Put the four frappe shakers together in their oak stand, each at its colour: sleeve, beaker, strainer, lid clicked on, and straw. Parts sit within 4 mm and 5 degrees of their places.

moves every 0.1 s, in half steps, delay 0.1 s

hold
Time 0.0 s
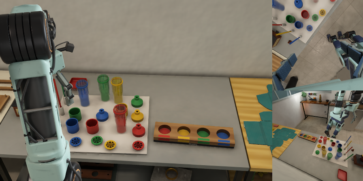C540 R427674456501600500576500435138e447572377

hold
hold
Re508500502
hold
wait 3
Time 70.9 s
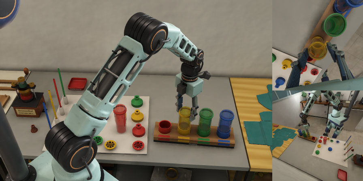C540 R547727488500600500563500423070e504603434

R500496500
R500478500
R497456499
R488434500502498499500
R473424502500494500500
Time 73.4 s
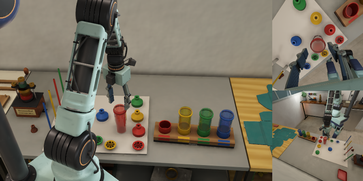C540 R477718496500600501584500445070e474587435

R503550501
R502538499
R499520498
hold
R500500500
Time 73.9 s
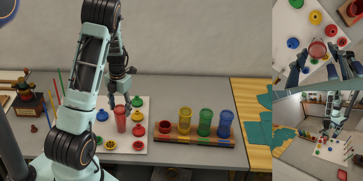C540 R477728496500600500584500445070e475591440

hold
R500500500500500500481
hold
hold
hold
hold
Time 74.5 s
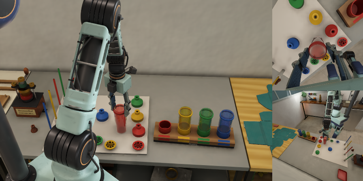C540 R477728496500600500584500445057e475591440

hold
R500496500
R503478501500502500500
R507456500500504500500
R521432500500506500500
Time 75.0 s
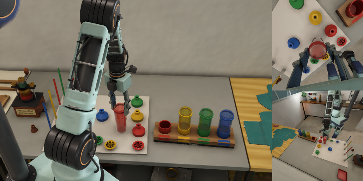C540 R477725496500600500583500444056e475590439

R540416497500510500500
R564418495500514500500
R581434492498516501500
R591448493498516501500
R595458493500516500500
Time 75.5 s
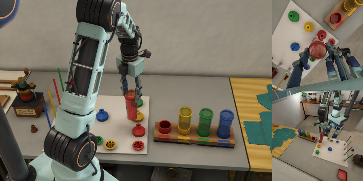C540 R495704495499600500575500434056e477583426

R601472490501516497500
R601488487499516498500
R600516488500514500500
R589540490500512500500
R564548491501508497500
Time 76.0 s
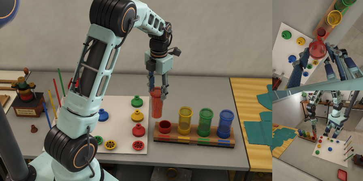C540 R519703492499600500566501425056e484585426

R534542494501506497500
R511524498
hold
hold
hold
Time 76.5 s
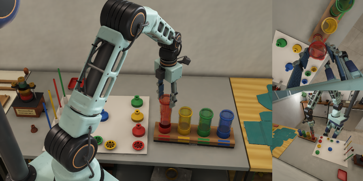C540 R526710491500600500563500422056e490590429

hold
R499514498
R499532498
R497552499
R498564501
R500564500
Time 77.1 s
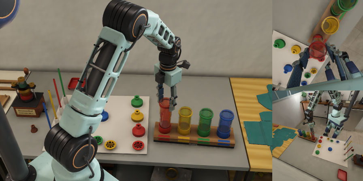C540 R526719491500600500563500422056e493594433

R500552500
R500530500
R500514500
R500508500
R500502500
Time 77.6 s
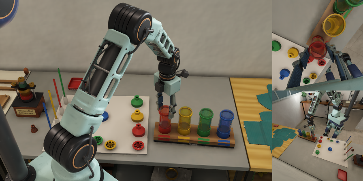C540 R526726491500600500563500423056e494596435

R500500500
hold
hold
R500500500500500500513
hold
hold
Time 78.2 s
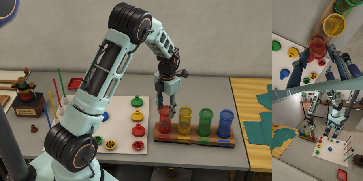C540 R526726491500600500563500423065e494596435

hold
R500488500
R500470500
R495450499500498500500
R485438495500496500500
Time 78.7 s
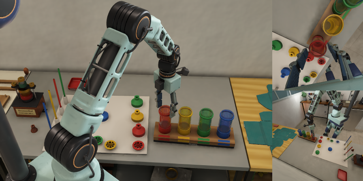C540 R526722491500600500563500423069e493595434

R463436492498494501500
R432440486498490501500
R409458483500488500500
R398480483500486500500
R396502484498484501500
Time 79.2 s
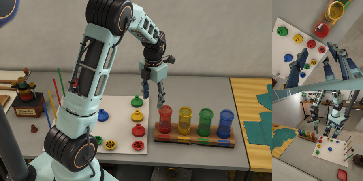C540 R507707487501600501571500429069e480582424

R394516485498484501500e471486489
R391524484499482503500e474492494
R394526485499482503500e471494503
R395530487498480501500
R396532489500480500500
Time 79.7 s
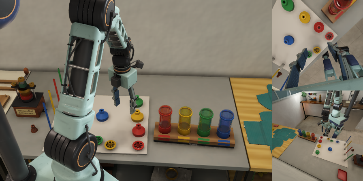C540 R478714483501600500582499443069e471580424

R396532489501482502500
R395532487501480502500
R398534488498480501500
R399538489498482501500
R402546490501484502500
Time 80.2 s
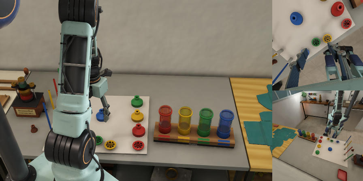C540 R450723480501600500591499458069e461582431

R403552489501484502500
R413562490500484500500
R426576492500486500500
R446576494501490502500
R472562496501494502500
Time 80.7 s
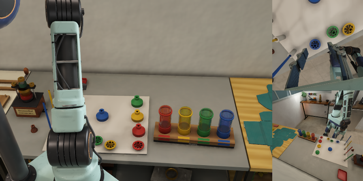C540 R428741478501600500596499471069e447592446

R492538498
R498516501
hold
hold
R500500500500498500500
hold
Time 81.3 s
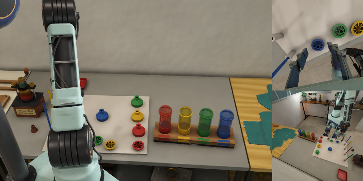C540 R427746478500600500596500472069e445596449

hold
R502516499500500500460
R502532499500500500460
R500536500500500500460
R502526499500502500464
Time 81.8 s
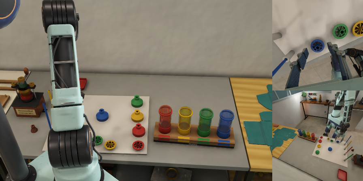C540 R427751478500600500596500472057e443600452

R502514499
hold
hold
hold
R500500500500498500484
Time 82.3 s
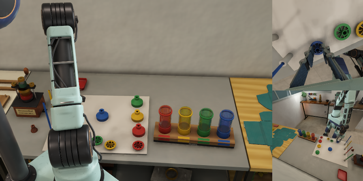C540 R427754478500600500596500472027e442601454

hold
R500500500500500500500
hold
R500488500
R503468501
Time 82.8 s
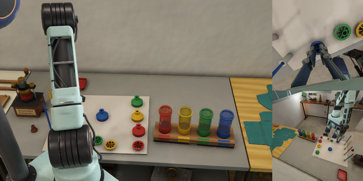C540 R427753478500600500596500472014e442600453

R516446500500502500500
R538428501500504500500
R562422503500506500500
R578432503498506501500
R587442503498506501500
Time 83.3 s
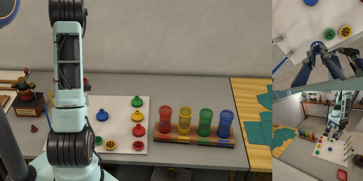C540 R439735479500600501595500469014e456588440

R594450503498506501500
R595458505500506500500
R598462505500506500500
R602464505499508498500
R602468505499508498500
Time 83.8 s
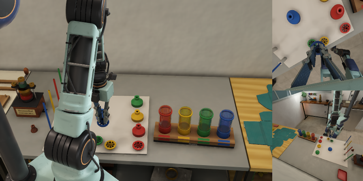C540 R463724479499600500593501464014e468583430

R602472505499508498500e541496471
R601474503502508499500
R605474506502508499500
R602476505499508498500
R602478505499510498500
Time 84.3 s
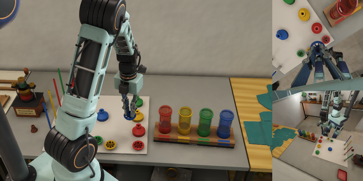C540 R491716480499600500590501457014e479581422

R605476506500510500500
R606472503500508500500
R601472503501508497500
R601470503501508497500
R603470502499508498500
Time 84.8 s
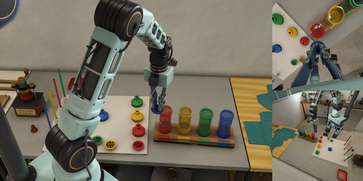C540 R522708481500600500586500449014e490585419

R602472501500510500500
R603474502502510499500
R603476502501508497500
R606478503499506498500
R603482502500506500500
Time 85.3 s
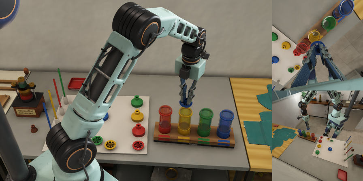C540 R548701481500600500582500442014e499590420

R606486503502508499500
R608494502501508497500
R606508503501506497500
R600526504501504497500
R592546502501504497500
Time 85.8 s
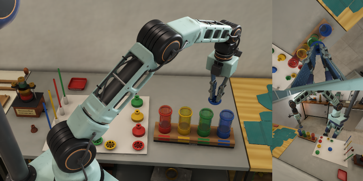C540 R577700482500600500578500437014e513604424

R568556502501504497500
R541554504
R520536502501502497500
R505514501
R500502500
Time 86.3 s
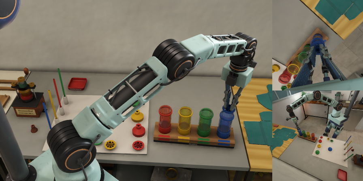C540 R590712482500600500576500435014e523621429

R500500500500500500500
R500500500
hold
R498506501
R498520501
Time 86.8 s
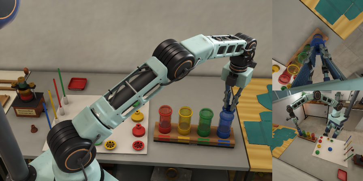C540 R590712482500600500576500435014e523621429

R498528501
R500524500
R500518500
R499514498
R499510498
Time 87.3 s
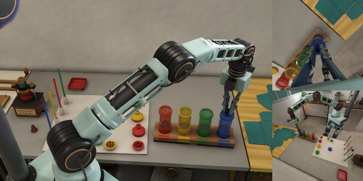C540 R589718482500600500576500435014e524624429

hold
hold
R500502500500500500513
hold
hold
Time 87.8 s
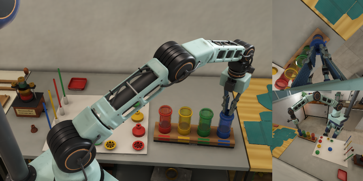C540 R589719482500600500576500435020e524623429

hold
hold
R501500502
R501490502
R500472500
R487450498500496500500
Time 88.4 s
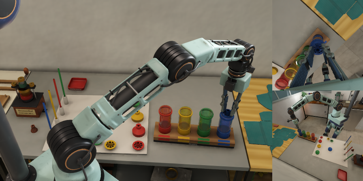C540 R589717482500600500576500435027e523623429

R466434494500490500500
R441434495500486500500
R417446493500484500500e457418470
R399468494499480503500e451422468
R393488495499478503500
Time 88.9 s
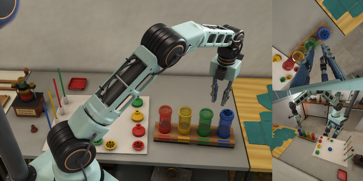C540 R572702480501600500584500446027e512602422

R392506498499476503500
R391514499498474501500
R391518496498474501500
R392522498499472503500
R395526499501472502500
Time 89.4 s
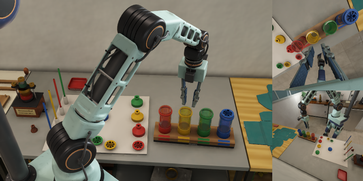C540 R542705480501600500595500468027e500590419

R395526499500472500500
R392526498498470501500
R393524500499468503500
R395526499499468503500
R397524498500470500500
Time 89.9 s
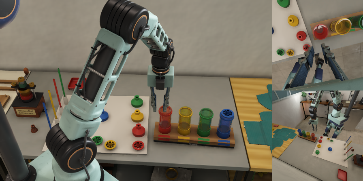C540 R513713480500600500600500497027e490584419

R393524500500470500500
R392526498499470503500
R397528498499472503500
R396530496498472501500
R395532499500472500500
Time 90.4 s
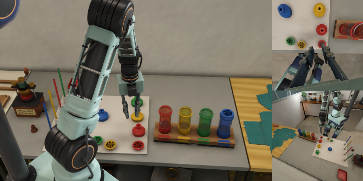C540 R485720480501600500597499524027e482583424

R397536498501474502500
R401542497501476502500
R403548496500478500500e475522552
R411560498498480501500e471532561
R423572499499482503500e462540571
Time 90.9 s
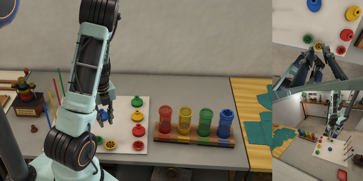C540 R458733479501600500589500545027e473588437

R445572497501484502500e464542565
R473560497500490500500
R490540499500496500500
R498516501
hold
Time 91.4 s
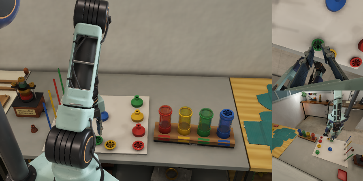C540 R450747479500600499585500552027e467596449

hold
hold
R501516502
R501532502
R501534502
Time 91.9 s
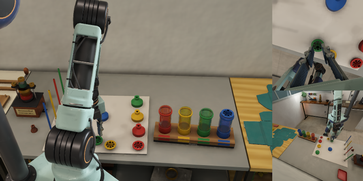C540 R450750480500600500585500552027e466599451

R502526499
R500514500
hold
R500500500
hold
R500500500500498500484
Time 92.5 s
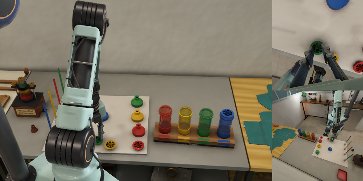C540 R450753480500600500585500552027e464601454

hold
hold
hold
R500496500
R502478499500502500500
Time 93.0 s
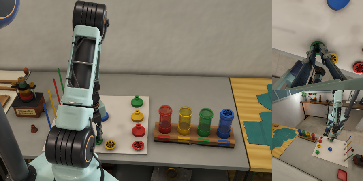C540 R450753480500600500585500553014e465601454

R507456500500504500500
R528432500500508500500
R549418501501514502500
R569424504501516502500
R583434503498518501500
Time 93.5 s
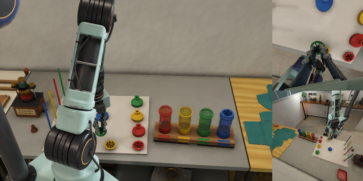C540 R460736480500600501589500545014e474590438

R593444504498520501500
R600450504500520500500
R600456504500520500500
R602458505499524498500
R601460506499524498500
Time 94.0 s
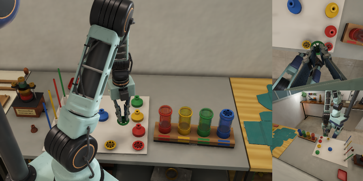C540 R487722480499600500596500526014e485585424

R601458506499524498500
R602458505500524500500
R601458506500524500500
R599460507501524497500
R599460507501524497500
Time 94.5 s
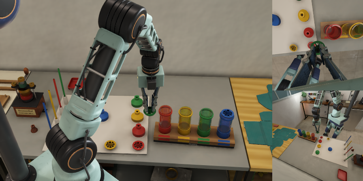C540 R514710482500600500600500504014e491585418

R601462506500524500500
R605464506500524500500
R606470508499524498500
R605476509499522498500
R606486508501520497500
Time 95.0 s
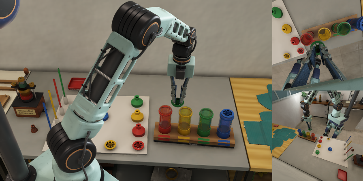C540 R543701483499600500598501481014e501591419

R608502507501518497500
R599526507502516499500
R590548508502514499500
R561554506501510497500
R533546504501506497500
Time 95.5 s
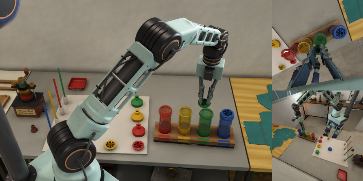C540 R567709485499600500595501467014e514605424

R510524501
R503508501
hold
R498500501
R498502501
R497514499e508508498
